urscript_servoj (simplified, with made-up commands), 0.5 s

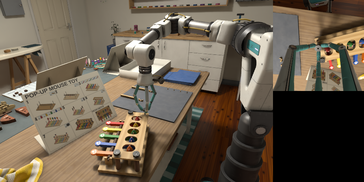R joints 102 36 -109 105 -87 74 -162, 469 -78 126, 1 1 -100, 65 76 1, 22, tips 0 -18 199, 14 8 199, -16 9 199. Torso joints 339. Base. Camera 313 690 612, 23 -87 -44, -97 -23 -4
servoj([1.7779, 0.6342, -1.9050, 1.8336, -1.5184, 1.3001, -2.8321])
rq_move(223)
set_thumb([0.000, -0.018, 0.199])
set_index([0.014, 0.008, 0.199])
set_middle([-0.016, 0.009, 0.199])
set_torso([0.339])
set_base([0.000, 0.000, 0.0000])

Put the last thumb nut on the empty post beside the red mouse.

servoj([1.7577, 0.6218, -1.9126, 1.8102, -1.5279, 1.2927, -2.8342])
rq_move(245)
set_thumb([0.000, -0.011, 0.197])
set_index([0.007, 0.002, 0.196])
set_middle([-0.007, 0.003, 0.196])
